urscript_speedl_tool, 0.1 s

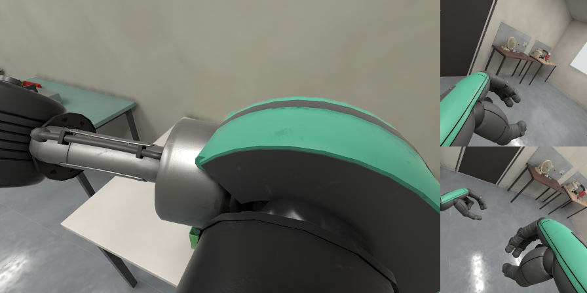R -490 86 -98, -6 100 -3, -84 -7 -54, 16, tips 15 31 125, 23 62 125, 6 62 126, -10 40 66, -21 39 59. L -594 246 -274, -73 37 57, 66 19 72, 31, tips 15 -24 124, 24 -69 125, 6 -70 125, -10 -41 66, -22 -39 60. Base. Head -69 37. Camera 632, 3 62 78, 100 -5 0

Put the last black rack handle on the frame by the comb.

speedl(in_tool([-0.066, -0.087, 0.030, 0.00, -0.01, 0.17]), a=5) # right
rq_move(202) # right
set_thumb([0.000, -0.029, 0.000]) # right
set_index([0.000, 0.040, 0.000]) # right
set_middle([0.000, 0.043, 0.000]) # right
set_ring([0.000, 0.000, 0.000]) # right
set_little([0.000, 0.000, 0.000]) # right
speedl(in_tool([0.000, 0.000, 0.000, 0.00, 0.00, 0.00]), a=5) # left
rq_move(175) # left
set_thumb([0.000, 0.000, 0.000]) # left
set_index([0.000, 0.000, 0.000]) # left
set_middle([0.000, 0.000, 0.000]) # left
set_ring([0.000, 0.000, 0.000]) # left
set_little([0.000, 0.000, 0.000]) # left
set_base([0.000, 0.000, 0.00])
set_head([0.00, 0.00])
